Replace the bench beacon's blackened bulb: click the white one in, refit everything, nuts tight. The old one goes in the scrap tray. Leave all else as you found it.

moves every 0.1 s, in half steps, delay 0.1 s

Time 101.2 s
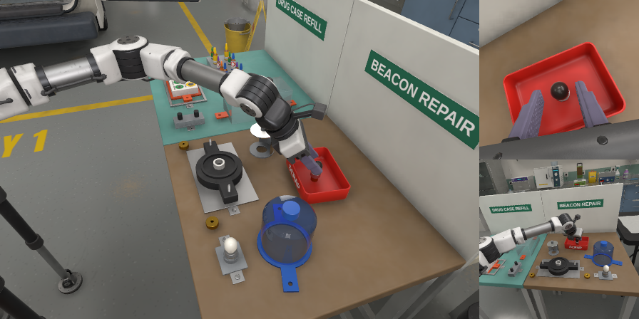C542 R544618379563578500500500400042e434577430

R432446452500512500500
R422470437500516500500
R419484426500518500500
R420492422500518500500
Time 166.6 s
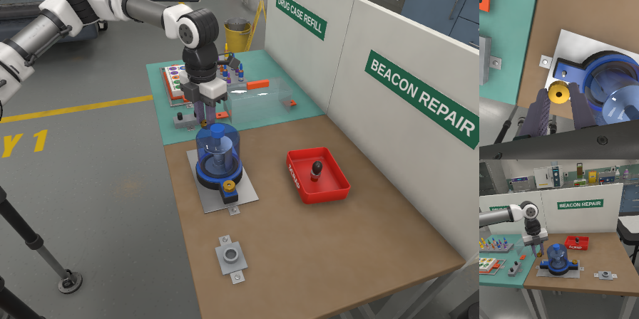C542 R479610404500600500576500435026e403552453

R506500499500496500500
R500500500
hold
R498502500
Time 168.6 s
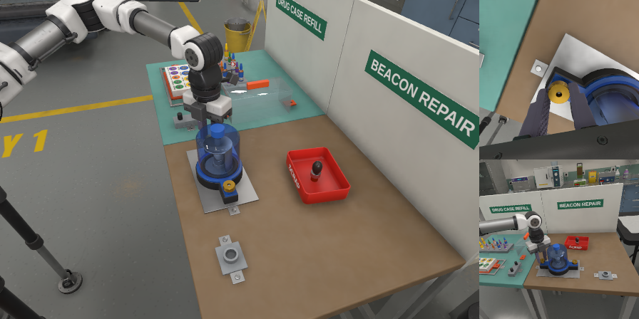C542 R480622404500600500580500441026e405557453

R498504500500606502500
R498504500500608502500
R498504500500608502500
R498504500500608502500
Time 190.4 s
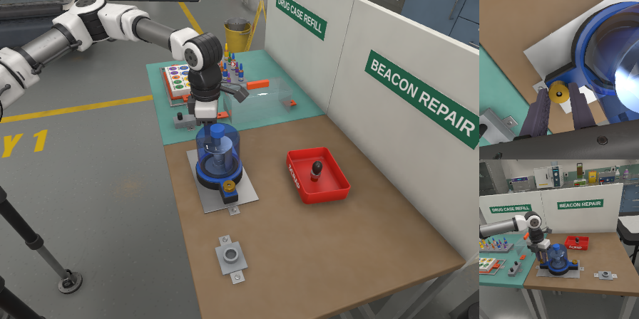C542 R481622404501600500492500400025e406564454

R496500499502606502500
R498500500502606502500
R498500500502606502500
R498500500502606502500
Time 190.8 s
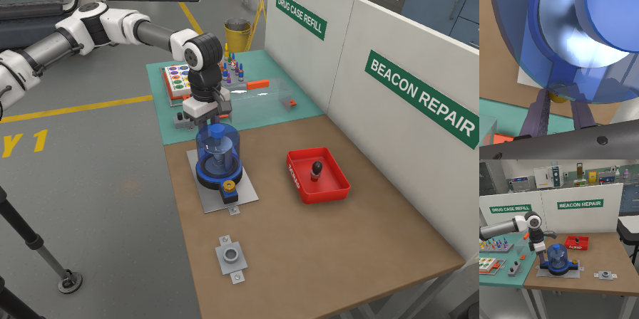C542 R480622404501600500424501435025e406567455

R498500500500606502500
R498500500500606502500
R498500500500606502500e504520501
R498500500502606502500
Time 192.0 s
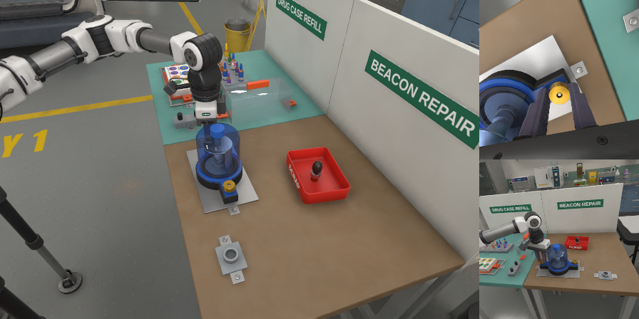C542 R480622404500600500499500600026e407575455

R500500498
hold
R500500498500502500510
R500500498500502500508
hold
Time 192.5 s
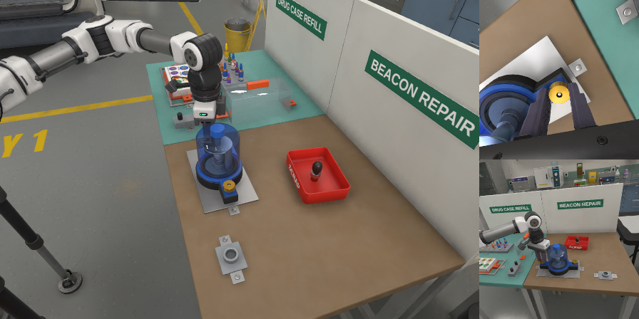C542 R480622404500600500504500600028e407575455

hold
R500496500
R500478500
R500456500
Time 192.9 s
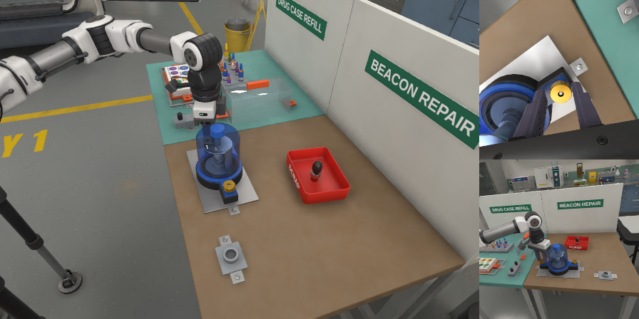C542 R480621404500600500505500600033e408575455

R500432500e499454494
R502412500e495430489
R500402500e496428485
R492402499500498500540e496446487
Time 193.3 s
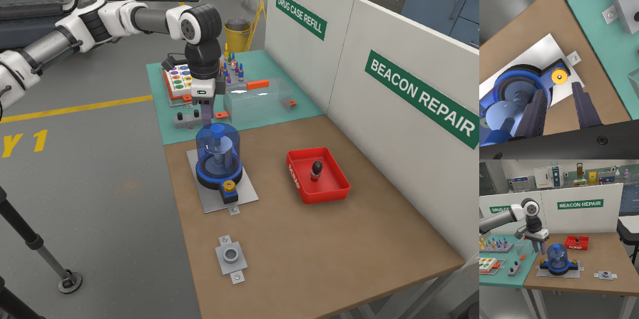C542 R480605404500600500505500600033e407565454

R469414494500498500540e484456496
R445428488500500500540
R431438486500500502540
R429448486498500502527
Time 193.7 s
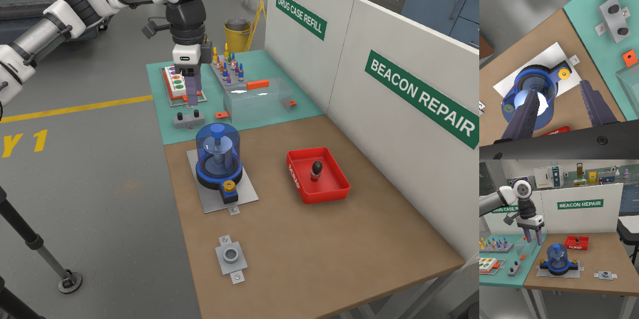C542 R472587402501600500504500600060e403554453

R443460488
R459472492
R478488497
hold
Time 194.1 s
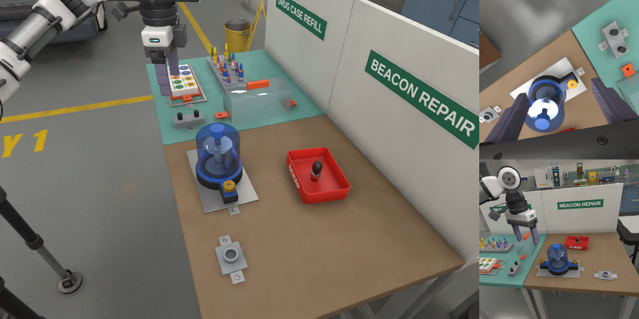C542 R461579400500600500504500600080e396550455

R500500500
hold
hold
hold
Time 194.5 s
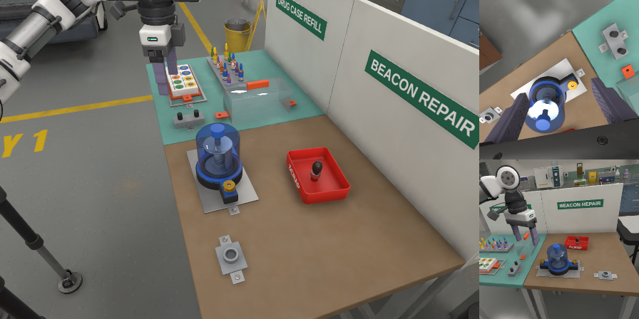C542 R460579400500600500504500600080e396550455

hold
hold
hold
hold
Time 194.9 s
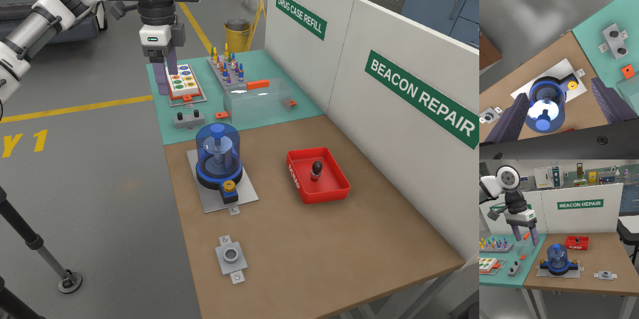C542 R460579400500600500504500600080e396550455

hold
hold
hold
hold
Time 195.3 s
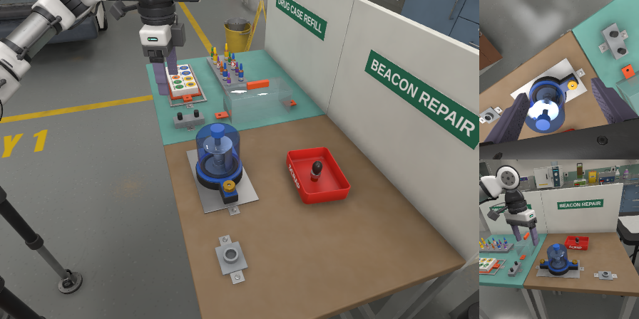C542 R460579400500600500504500600080e396550455

done
